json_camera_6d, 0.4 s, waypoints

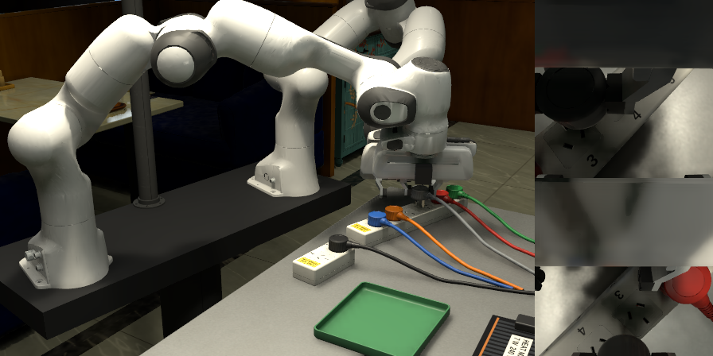R 321 24 1411, 6 85 52, 99 2 -15, 36. L 303 33 1477, -9 94 -34, -99 -4 14, 80. Camera 588, -2 -94 -34
{"right": {"position": [0.321, 0.024, 1.411], "rotation": [0.136, -0.527, 0.839, 0.989, 0.024, -0.145], "gripper": 0.036}, "left": {"position": [0.303, 0.033, 1.477], "rotation": [-0.117, -0.348, -0.930, -0.989, -0.044, 0.140], "gripper": 0.080}}

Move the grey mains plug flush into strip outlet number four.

{"right": {"position": [0.298, 0.032, 1.404], "rotation": [0.136, -0.526, 0.840, 0.989, 0.029, -0.142], "gripper": 0.026}, "left": {"position": [0.303, 0.036, 1.478], "rotation": [-0.108, -0.340, -0.934, -0.989, -0.057, 0.135], "gripper": 0.080}}
